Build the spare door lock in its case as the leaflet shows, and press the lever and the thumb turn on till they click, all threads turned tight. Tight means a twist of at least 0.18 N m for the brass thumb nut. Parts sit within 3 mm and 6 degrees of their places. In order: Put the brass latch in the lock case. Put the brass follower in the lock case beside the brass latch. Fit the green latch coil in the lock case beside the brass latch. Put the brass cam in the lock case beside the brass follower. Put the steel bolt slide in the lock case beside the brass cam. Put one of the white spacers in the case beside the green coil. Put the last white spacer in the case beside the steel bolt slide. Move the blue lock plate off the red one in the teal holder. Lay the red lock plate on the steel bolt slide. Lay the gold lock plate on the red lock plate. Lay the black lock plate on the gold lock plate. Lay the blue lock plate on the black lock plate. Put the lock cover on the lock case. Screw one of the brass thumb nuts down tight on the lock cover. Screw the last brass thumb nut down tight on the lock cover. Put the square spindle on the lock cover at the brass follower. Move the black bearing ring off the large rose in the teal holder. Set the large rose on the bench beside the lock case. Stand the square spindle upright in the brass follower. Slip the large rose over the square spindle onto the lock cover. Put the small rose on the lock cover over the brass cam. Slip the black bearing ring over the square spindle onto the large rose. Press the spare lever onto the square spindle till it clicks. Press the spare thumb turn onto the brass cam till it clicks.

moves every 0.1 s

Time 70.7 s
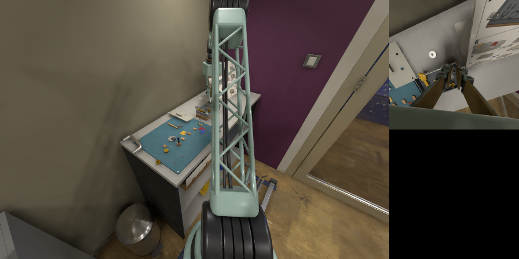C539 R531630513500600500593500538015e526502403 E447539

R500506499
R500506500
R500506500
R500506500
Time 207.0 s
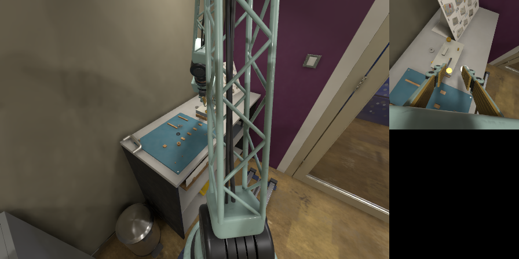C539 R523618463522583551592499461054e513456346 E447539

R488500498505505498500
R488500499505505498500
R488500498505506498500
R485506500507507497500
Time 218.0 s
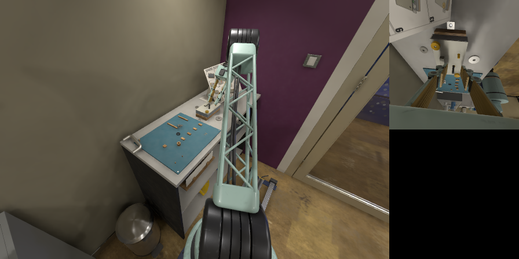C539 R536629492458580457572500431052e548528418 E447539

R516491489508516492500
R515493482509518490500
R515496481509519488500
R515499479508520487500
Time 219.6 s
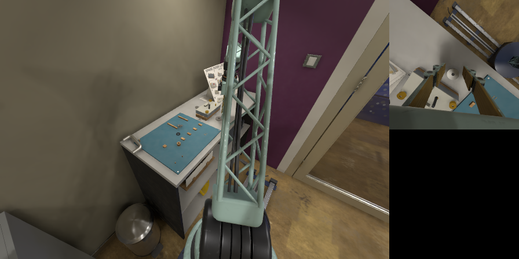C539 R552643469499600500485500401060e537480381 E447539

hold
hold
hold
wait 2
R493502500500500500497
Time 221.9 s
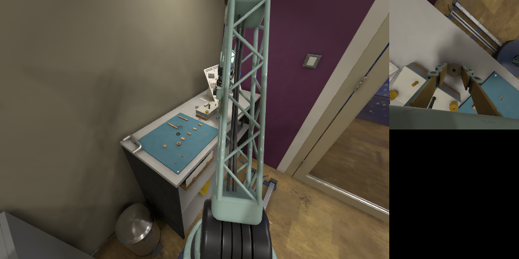C539 R545651470500600500486500401046e534484386 E447539

hold
hold
R500500500500500500490
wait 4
R500492500
R500483500
R498470502
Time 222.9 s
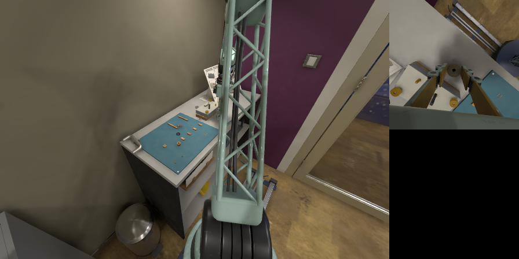C539 R545646470500600500486500401046e533482384 E447539

R495461507
R489455515
R484458522
R481469525
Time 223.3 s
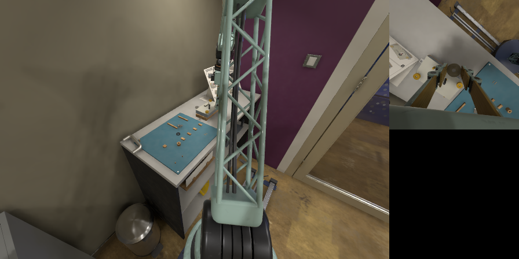C539 R540627477500600500486500401046e530477379 E447539

R483482524
R488496517
R493503509
R498506504
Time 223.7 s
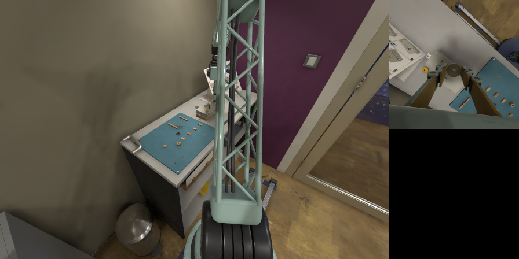C539 R535626483501600499486499401046e527480382 E447539

R500504501
R500502500
hold
hold
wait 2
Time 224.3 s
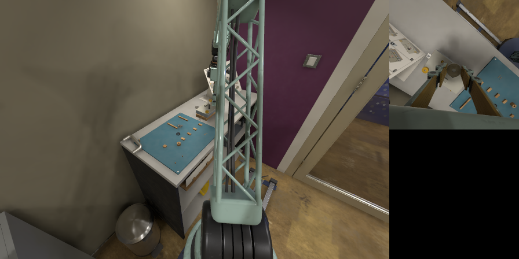C539 R535626483500600500486500401046e527480383 E447539

R494500501
R488500501
R485500502500500499500
R486500502
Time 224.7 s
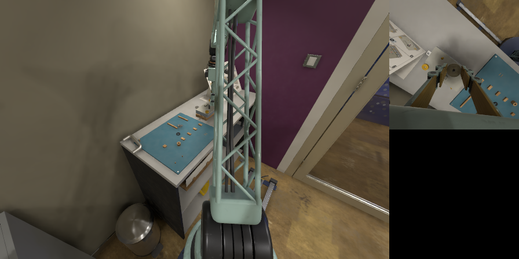C539 R531626484501600500485500401046e525481383 E447539

R489501502
R494501501
R497502500
hold
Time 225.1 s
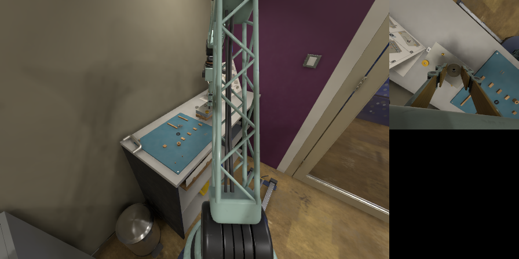C539 R528627484501600500486500401046e523481384 E447539

hold
hold
hold
R500501500
hold
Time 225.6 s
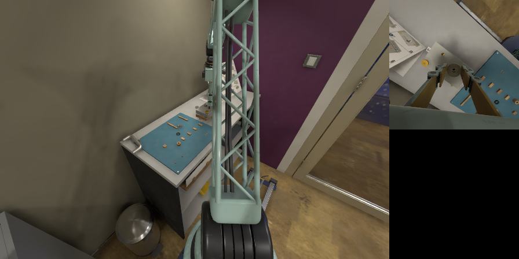C539 R528627484501600500486500401046e523481384 E447539

R500503501
R500505500
R500506500
R500505500
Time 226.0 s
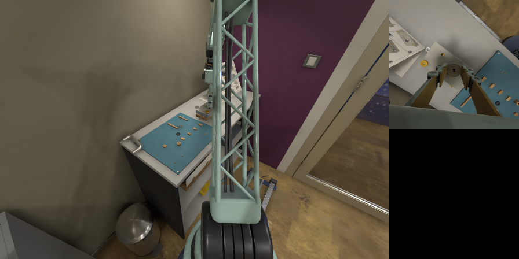C539 R528629484501600500486500401046e523482385 E447539

R500505500
R500506500
R500506500
R500505500
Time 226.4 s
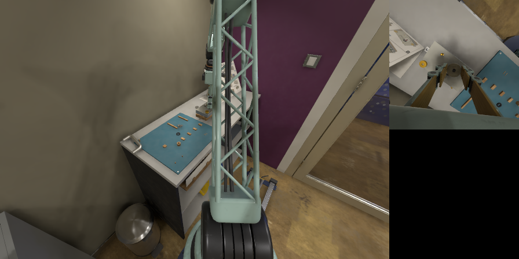C539 R528632484501600500486500401046e523483386 E447539

R500505499
R500506499
R500506500
R500505501
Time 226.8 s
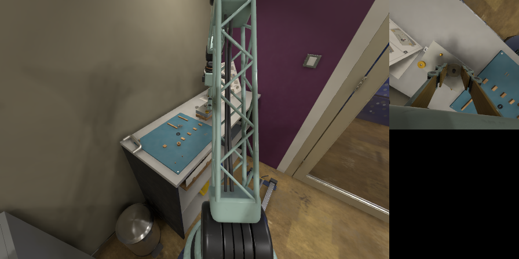C539 R528635484501600500486500401046e523484386 E447539

R500505500
R500506500
R500505500
R500503500
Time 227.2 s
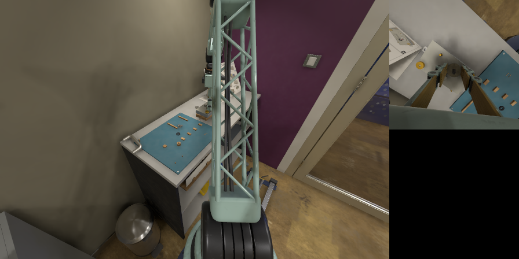C539 R528637484501600500486500401046e524485387 E447539

hold
hold
R500500500500500500510
R500500500500500500507
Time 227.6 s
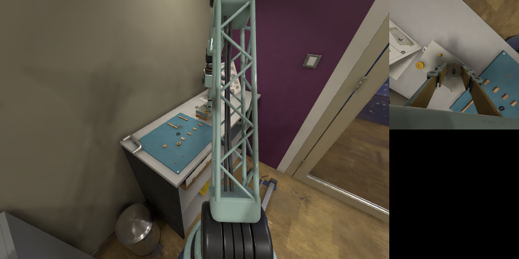C539 R528637484501600500486500401054e524485388 E447539

hold
R500499500
R500491500
R499482501
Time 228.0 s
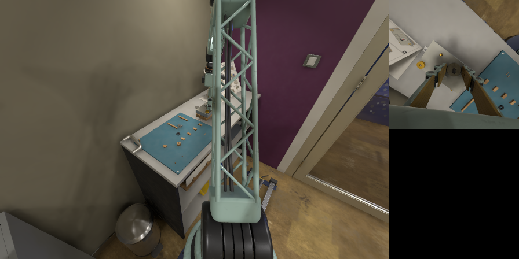C539 R528636484501600500486500401054e524484387 E447539

R495476505
R489478512
R478485525
R468494538499499500500
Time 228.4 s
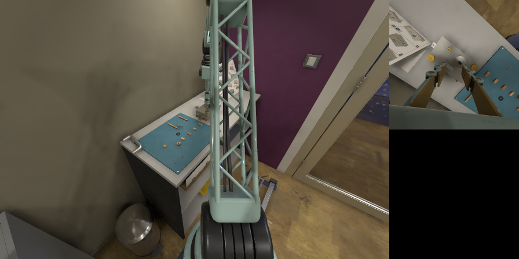C539 R521626492501600500486500401054e521484387 E447539

R462510544
R464522542
R472531532502499501500
R482535521
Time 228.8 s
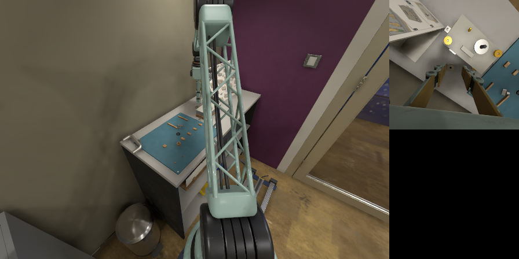C539 R508635508501600498487498401054e513499401 E447539

R492529510
R497521504
R500511500
R500506500
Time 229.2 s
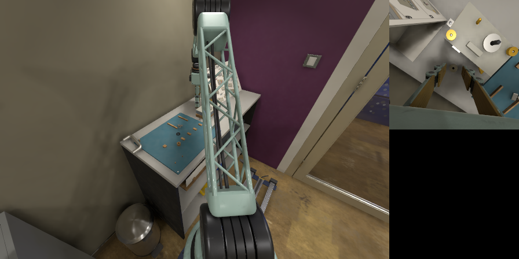C539 R507643510500600500487500401054e512504405 E447539

hold
hold
hold
hold
hold
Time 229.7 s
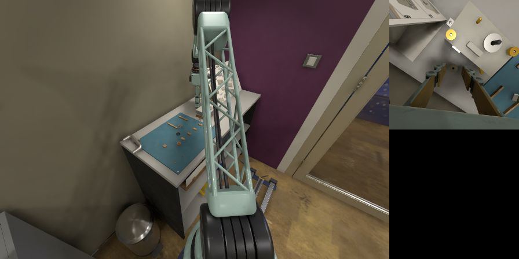C539 R507643510500600500487500401054e512504405 E447539

R499505501500500500488
R499511502
R499515502
R500513501
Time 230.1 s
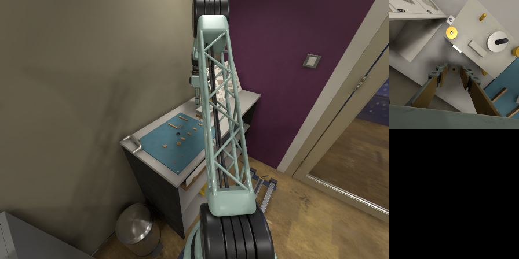C539 R506647510500600500487500401043e512506407 E447539

R500510500
R500507500
R500503500
R500502500
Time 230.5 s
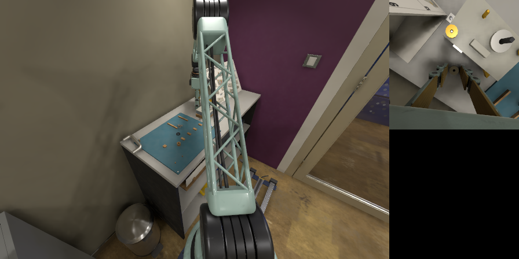C539 R506651510500600500487500401042e512508408 E447539

hold
hold
R500500500500500500490
R500500500500500500490
R500500500500500500490
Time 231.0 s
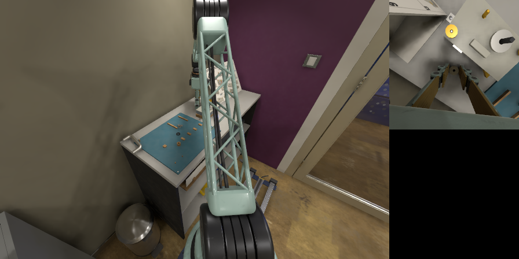C539 R506651510500600500487500401035e512508408 E447539

R500500500500500500489
hold
hold
hold
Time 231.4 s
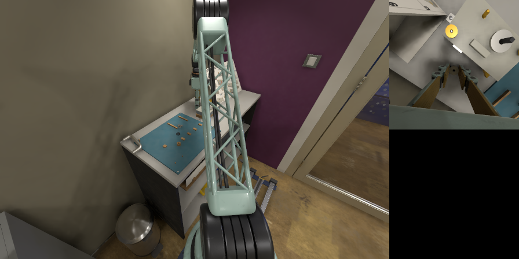C539 R506651510500600500487500401030e512508408 E447539

R500500500500500500490
hold
hold
R500491500
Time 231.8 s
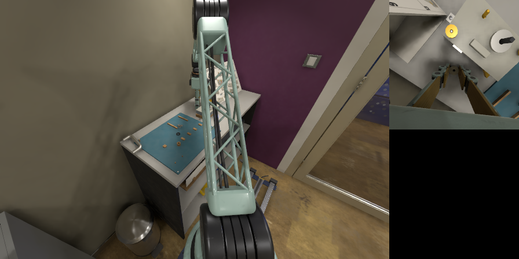C539 R506651510500600500487500401030e512508408 E447539

R502479499
R508463496
R517455493
R531453487
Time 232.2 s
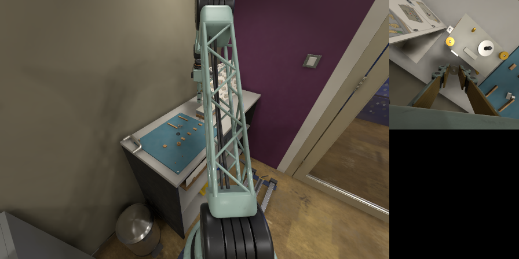C539 R512634508500600501487501401030e514500402 E447539

R544460481499501500500
R553472477
R555484476
R548500479
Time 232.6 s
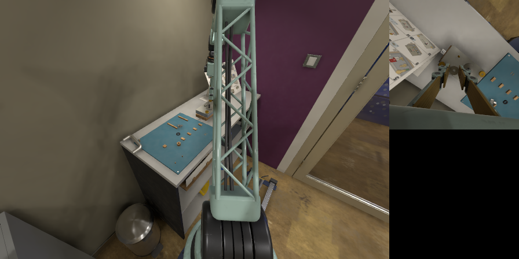C539 R534623498499600501486501401030e526488391 E447539

R536511484
R520517492
R507517497
R501512500
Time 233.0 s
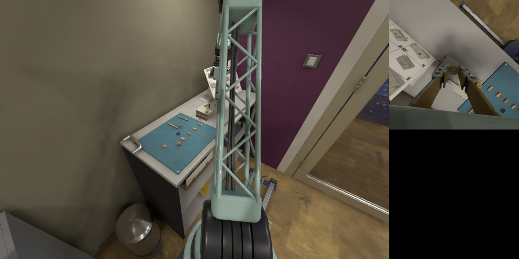C539 R541630494500600500486500401030e531488391 E447539

R500507500
hold
hold
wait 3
R500501500
